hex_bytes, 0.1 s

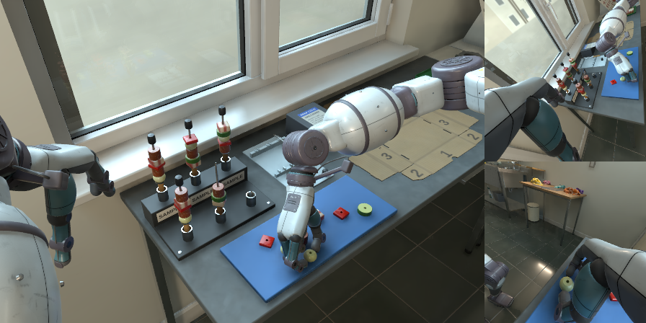R 127 763 598, 27 94 -21, -62 0 -78, 20, tips 24 28 134, 25 84 135, 9 54 93. L -256 459 445, 0 100 0, -15 0 -99, 119, tips 22 14 152, 30 -130 154, 6 -130 154. Base. Camera 1576, -2 62 78, 100 3 0

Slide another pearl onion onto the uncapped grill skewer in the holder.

7FA80480A800800800E0E80180E8008027EE801800800800800800800800800800000800800800800800800800800800800800800
